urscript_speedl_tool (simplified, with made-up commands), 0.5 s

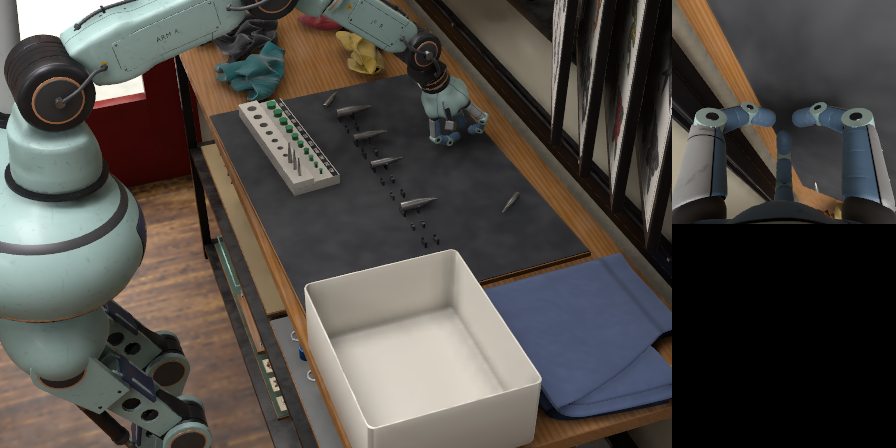R 222 1106 1686, 42 89 19, -82 28 50, 22, tips 0 -19 132, 16 10 133, -16 9 133. Base. Camera 1151, -2 62 78, 100 3 0

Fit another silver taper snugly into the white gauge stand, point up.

speedl(in_tool([0.001, -0.001, 0.000, 0.00, 0.00, -1.34]), a=5)
rq_move(215)
set_thumb([0.000, 0.000, 0.000])
set_index([0.000, 0.000, 0.000])
set_middle([0.000, 0.000, 0.000])
set_base([0.000, 0.000, 0.000])
